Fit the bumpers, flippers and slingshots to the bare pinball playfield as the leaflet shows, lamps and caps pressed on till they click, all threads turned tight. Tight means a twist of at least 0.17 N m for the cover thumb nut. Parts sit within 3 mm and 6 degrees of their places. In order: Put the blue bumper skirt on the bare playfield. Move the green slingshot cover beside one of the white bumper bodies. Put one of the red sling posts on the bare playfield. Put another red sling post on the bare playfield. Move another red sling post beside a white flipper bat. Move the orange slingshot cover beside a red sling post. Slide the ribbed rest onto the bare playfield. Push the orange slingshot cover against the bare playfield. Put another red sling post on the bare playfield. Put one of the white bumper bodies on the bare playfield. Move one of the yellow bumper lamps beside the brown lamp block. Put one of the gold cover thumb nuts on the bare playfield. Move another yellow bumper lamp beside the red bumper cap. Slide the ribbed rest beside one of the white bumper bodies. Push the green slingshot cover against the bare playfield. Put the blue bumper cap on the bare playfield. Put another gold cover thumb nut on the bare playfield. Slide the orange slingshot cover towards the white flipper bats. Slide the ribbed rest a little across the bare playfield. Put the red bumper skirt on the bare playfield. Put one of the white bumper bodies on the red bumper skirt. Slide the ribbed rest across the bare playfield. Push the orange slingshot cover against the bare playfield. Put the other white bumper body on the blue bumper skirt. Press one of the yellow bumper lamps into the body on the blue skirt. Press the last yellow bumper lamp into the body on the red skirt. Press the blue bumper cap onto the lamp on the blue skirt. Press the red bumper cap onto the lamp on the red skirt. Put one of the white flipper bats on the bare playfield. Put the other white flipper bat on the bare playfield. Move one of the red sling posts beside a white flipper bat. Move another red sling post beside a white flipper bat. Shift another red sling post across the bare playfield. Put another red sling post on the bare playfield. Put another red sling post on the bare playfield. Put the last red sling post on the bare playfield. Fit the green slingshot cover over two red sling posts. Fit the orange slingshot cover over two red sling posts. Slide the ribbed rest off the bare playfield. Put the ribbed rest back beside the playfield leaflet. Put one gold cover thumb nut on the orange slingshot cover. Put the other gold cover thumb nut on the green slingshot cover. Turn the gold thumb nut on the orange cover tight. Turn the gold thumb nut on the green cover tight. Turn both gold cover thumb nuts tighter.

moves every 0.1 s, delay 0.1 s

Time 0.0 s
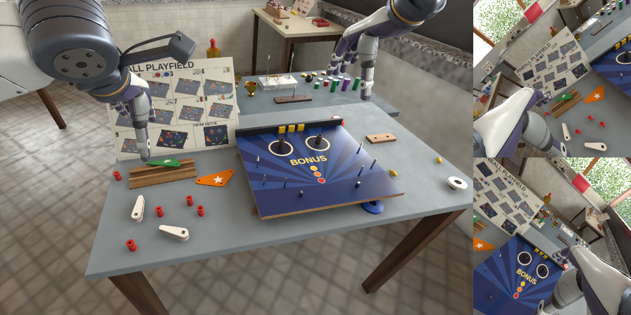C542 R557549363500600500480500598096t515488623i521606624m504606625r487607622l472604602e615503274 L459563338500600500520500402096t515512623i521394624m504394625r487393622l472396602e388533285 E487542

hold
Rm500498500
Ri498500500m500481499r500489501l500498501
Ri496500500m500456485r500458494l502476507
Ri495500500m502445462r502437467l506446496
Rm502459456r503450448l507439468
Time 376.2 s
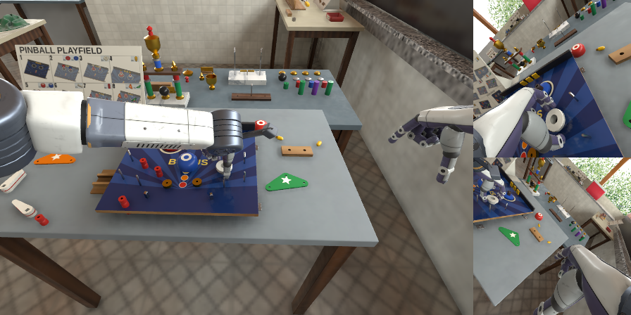C544 R591581334500600500470500595072t515488623i515606623m506543575r490540566l479539559e635576251 L492616363499600500522500402054t515488625i524419626m506418625r490460566l479461559e426540306 E487544

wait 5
Lt500495500i500505500m500505500
hold
Lt500495500i500505500m500505500
Lt500496500i500506500m500505500
Lt500496500i500506500m500505500
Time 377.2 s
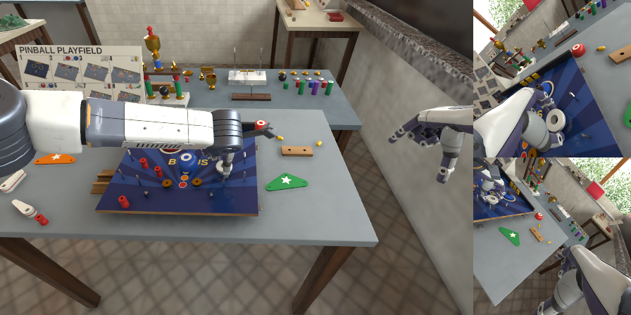C544 R591581334500600500470500595072t515488623i515606623m506543575r490540566l479539559e635576251 L492616363499600500522500402044t515483625i524424626m506424625r490460566l479461559e426540306 E487544

Lt500501500i500501500m500505500
Lm500502500
Lt500493499i500504499m500502499r500500499
Lt501486498i499508499m500503499r500500497l500499498
Lt501483497i499509498m500505498l501500497
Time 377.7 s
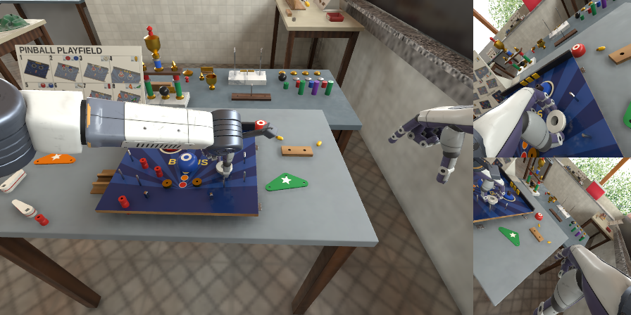C544 R591581334500600500470500595072t515488623i515606623m506543575r490540566l479539559e635576251 L492616363499600500522500402040t515482624i524427626m506427625r490460565l479461559e426540306 E487544

Lt501489498i499506499m500504499r500500497l501499497
Lr500500497l501499497
Lr500500497
Li499507499r500500497l500500498
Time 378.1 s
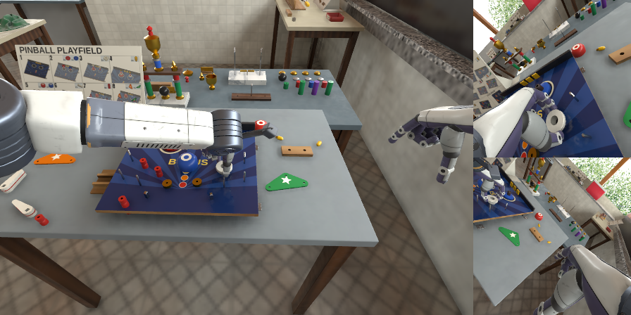C544 R591581334500600500470500595072t515488623i515606623m506543575r490540566l479539559e635576251 L492616363499600500522500402040t515482624i524427626m506427625r490460561l479460555e426540306 E487544

Lr500500497l500500498
Lt501488499m500505499l500500498
Lt501488498r500499498l500499498
L500498500
L500495501r500499498l500499499
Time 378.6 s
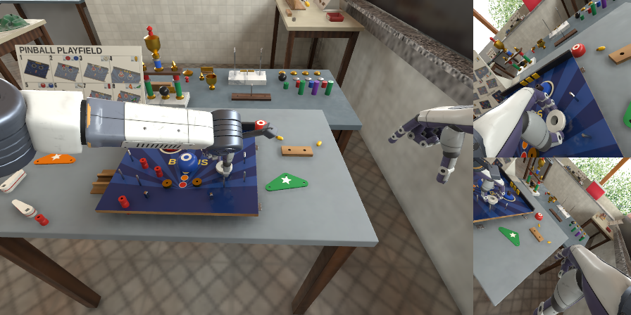C544 R591581334500600500470500595072t515488623i515606623m506543575r490540566l479539559e635576251 L492616363499600500522500402040t515481624i524427626m506427625r490460558l479459552e426540306 E487544

L500488501
L498480502
L491469506m500505498r499498499l500499499
L481463512
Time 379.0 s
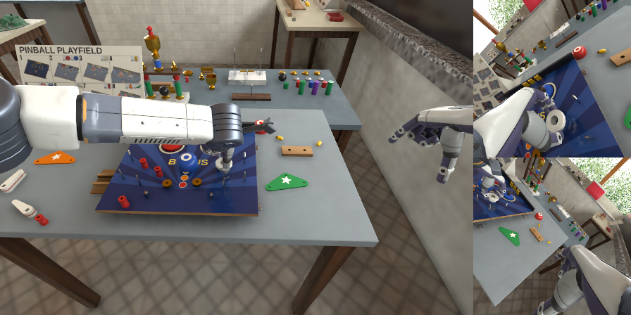C544 R591581334500600500470500595072t515488623i515606623m506543575r490540566l479539559e635576251 L492610363499600500522500402040t515481624i524427626m506427625r490459556l478459551e424537305 E487544

L467469521e479484490
L456482528
L450494532
L450499532
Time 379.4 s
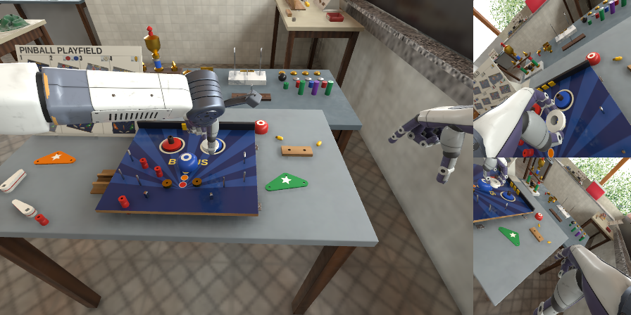C544 R591581334500600500470500595072t515488623i515606623m506543575r490540566l479539559e635576251 L476600374499600499522500402039t515481624i524427626m506427625r490457556l478458551e416533301 E487544

L450500532t501487498i499508499
L451501532t501486498e485507495
L453504531i499509498m500506498
L459510526
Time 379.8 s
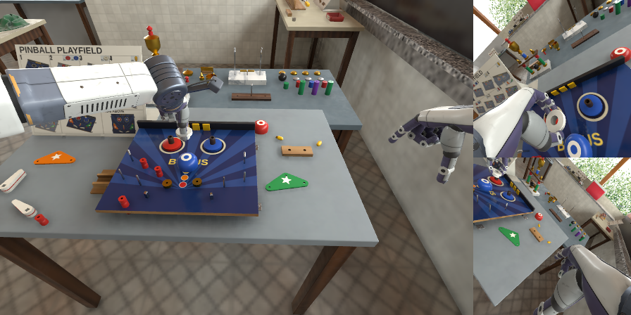C544 R591581334500600500470500595072t515488623i515606623m506543575r490540566l479539559e635576251 L459600385499600499522499402039t515481624i524427626m506427625r490457556l478458551e409537300 E487544

L475516516t501485497m500506499
L489517507i499508498
L499511501
hold
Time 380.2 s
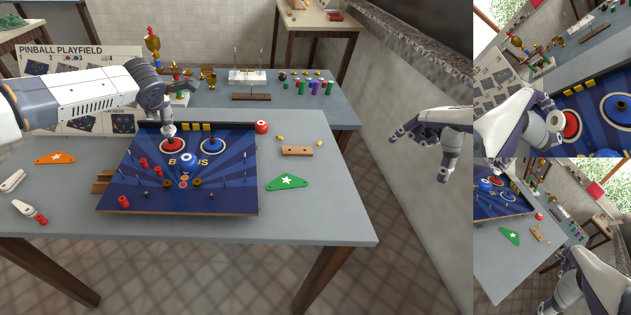C544 R591581334500600500470500595072t515488623i515606623m506543575r490540566l479539559e635576251 L450606391499600499522499402039t515481624i524427625m506428625r490457556l478458551e408542300 E487544

hold
hold
L500501500
hold
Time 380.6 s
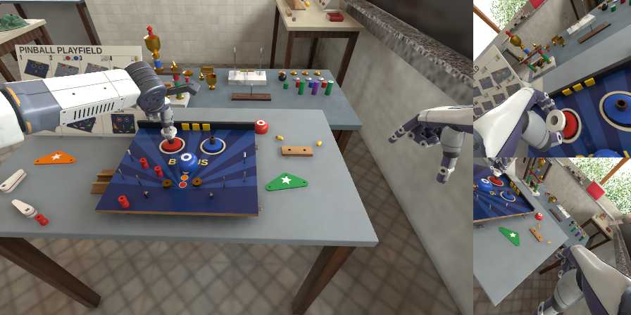C544 R591581334500600500470500595072t515488623i515606623m506543575r490540566l479539559e635576251 L450606391499600500522500402039t515481624i524427625m506427625r490457556l478458551e408542300 E487544

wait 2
L499500501501500499500
L498500503
L498501502
hold
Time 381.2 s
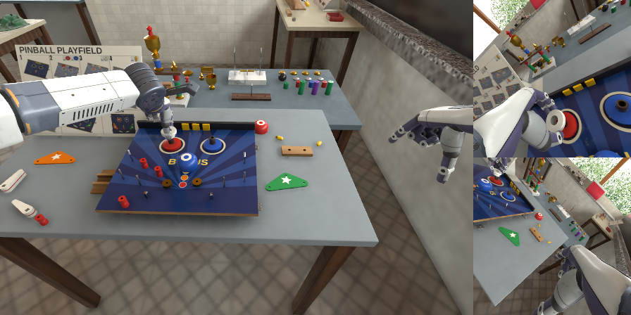C544 R591581334500600500470500595072t515488623i515606623m506543575r490540566l479539559e635576251 L450606391500600500522500402039t515481624i524427625m506427625r490457556l478458551e408542300 E487544

L500503500
L500504500
L500507500
L500508500
